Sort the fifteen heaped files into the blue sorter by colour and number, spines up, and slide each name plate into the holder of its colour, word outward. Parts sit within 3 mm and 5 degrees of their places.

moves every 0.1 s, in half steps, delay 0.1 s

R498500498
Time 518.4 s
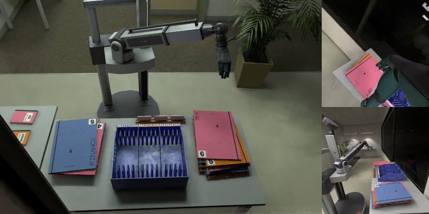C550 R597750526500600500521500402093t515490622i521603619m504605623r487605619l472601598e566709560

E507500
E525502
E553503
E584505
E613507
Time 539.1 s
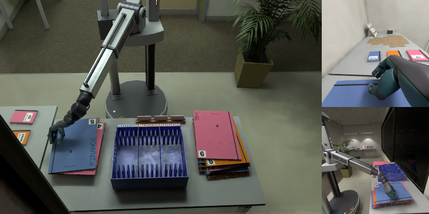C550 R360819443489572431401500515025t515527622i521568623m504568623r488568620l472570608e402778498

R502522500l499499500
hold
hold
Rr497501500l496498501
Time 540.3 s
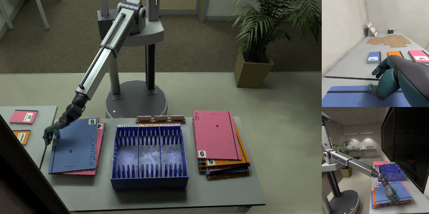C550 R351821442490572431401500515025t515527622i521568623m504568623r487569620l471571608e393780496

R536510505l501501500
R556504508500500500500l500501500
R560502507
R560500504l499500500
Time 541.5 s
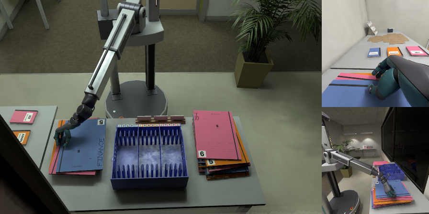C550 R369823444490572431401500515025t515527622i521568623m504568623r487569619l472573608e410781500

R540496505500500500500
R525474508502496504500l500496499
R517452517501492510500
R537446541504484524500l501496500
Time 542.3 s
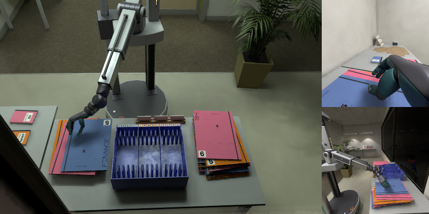C550 R389809460481571432405471495026t515527622i521568623m504568623r487568619l473568607e431776523

R590478579506470549500
R590492579506470549500
R590504579509470547500
R588520579509470547500
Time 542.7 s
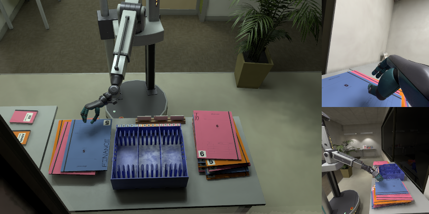C550 R408805477472567431423441474026t515527622i521568623m504568623r487568619l473570607e445780545

R590530579507470547500
R590536579507470547500
R586536577507470545500
R575534568507474539500
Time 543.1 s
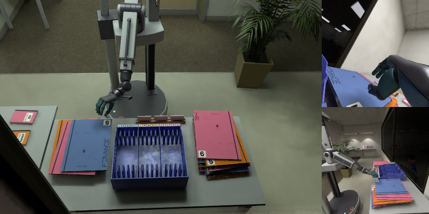C550 R427810493465560428454422457026t515527622i521568623m504568623r487568619l473570607e455789565

R558528551506478531500
R534518527505486518500
R511508509
hold
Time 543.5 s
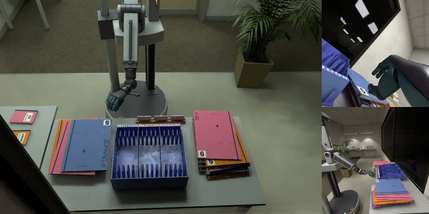C550 R437814502463556425476417450026t515527622i521568623m504568623r487568619l473570607e458793574

hold
R496532496
R492560495
R485572487
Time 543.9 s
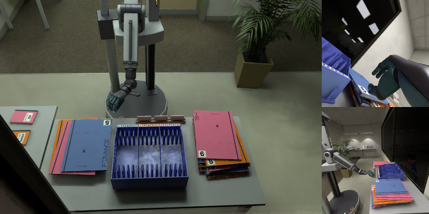C550 R436819502463556425476417450026t515527622i521568623m504568623r487568619l473570607e458799573

R482566477
R477544460
R474516448
R472502444
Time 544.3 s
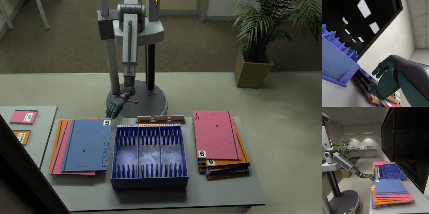C550 R432830496463556425476417450026t515527622i521568623m504568623r487568619l473570607e454808565

R474500446
R483498463
R491498481
hold
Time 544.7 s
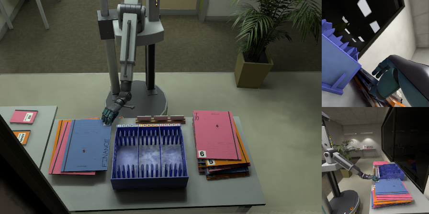C550 R428830487464556426475417450026t515527622i521568623m504568623r487568619l473570607e450808558

hold
hold
Rt500499501i500495500m500494501r500495501l501500500
Rt501509500i500489498m500491498
Rt502519496i500488497m500490497r500495501
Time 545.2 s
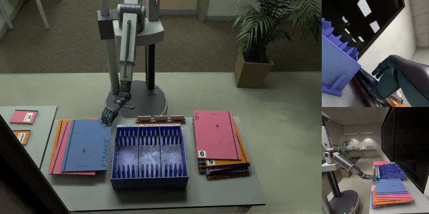C550 R427829487463556425475417450021t515527622i521563623m504563623r487565620l474570607e450808558

Rt502522495i500488497m500489496r500493499l500501500
Rt502524492i500488496m500489495
Rt502524492
Rt502524491i499488496r501493499
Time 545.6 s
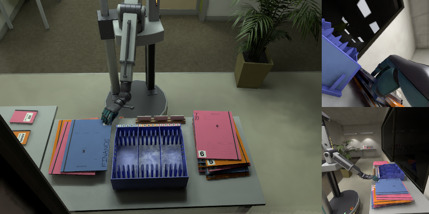C550 R427829487463554425476416451011t516536621i523562622m503562622r487561620l473571607e450809558

Rt501524491r501492498
Rr501491498
Rt501522491i499487496r501489496
hold
hold
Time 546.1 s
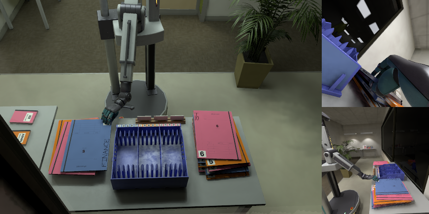C550 R427829487463554424477416452010t516537621i522563622m503562622r487560620l473571607e451809558

R496468498502502480500
R492432497497506466500
R482402499487516459500
R474392500479524460500
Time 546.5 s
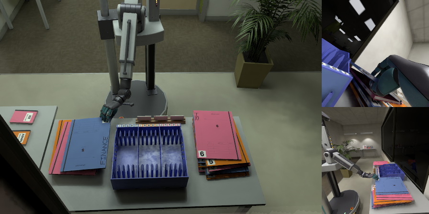C550 R426817487469555423460419458008t515538621i523561622m503561622r487559620l473571607e451798558

R462390499474534466500r500499499
R452392496476544472500i499491497m501493497r500500499
R436396495488548473500t502521491
R422402494500546470500
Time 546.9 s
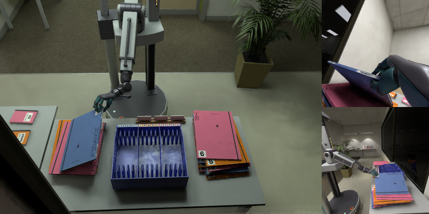C550 R415794487459551425434426485005t515539621i523559621m503559621r487559619l473571607e453779552

R410412493513538463500t502519492i499490497r501499500
R404424493519528457500r501498500
R398438492524518452500
R394448492524512450500
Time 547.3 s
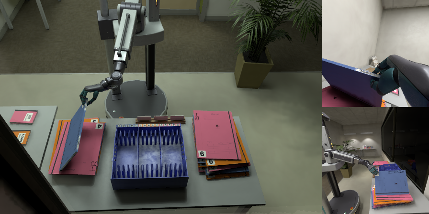C550 R396780486464572441413451494005t515539621i523559622m503559621r488559620l473571607e441753544

R386458491522508449500
R384468491518506449500
R396480492513502455500
R418492494507500464500
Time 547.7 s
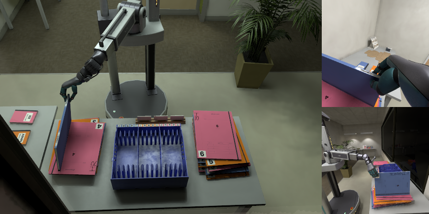C550 R374773485491587452401486493005t515539621i523559622m503559621r488559620l473571607e414734537

R452498496503500480500
hold
hold
hold
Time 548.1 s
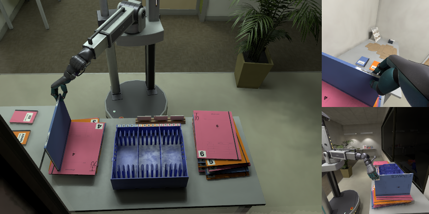C550 R368773485499588453400495493005t515539621i523559622m503559621r488559620l473571607e406731536

hold
hold
hold
R500502500
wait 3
Rt501510496i499495498m500496498r500499500
Rt499500500i499500500m500501500r499500500
Rt500499500i500501500r500501500l500501500
hold
Rt500499500i501501500m500501500r501501500l500502500
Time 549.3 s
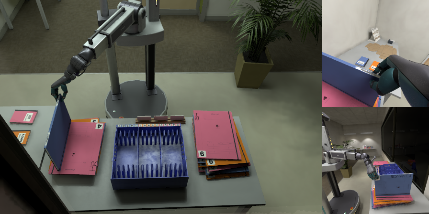C550 R368773485499588453400495493009t515537622i524562622m503561622r488560620l473572607e406731536

Rr500502500l500502500
Rt500498500i500503500m500503500r500503500l500502500
Ri500502500m500502500l500501500
Rt500497500i500502500m500501500r500502500l500499500
Rt500495500i499503501m500501501r500503500l500497500
R503500482502500502500t500495500i498503501l499496500
